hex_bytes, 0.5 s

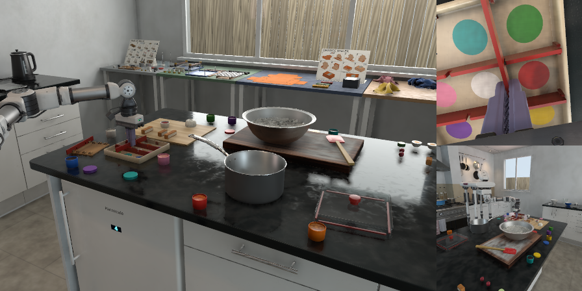R -357 522 1401, 0 100 0, -86 0 51, 3. Base. Camera 557, 0 36 93, 100 0 0

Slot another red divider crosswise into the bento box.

80381884F7F98027F7FFF800800800
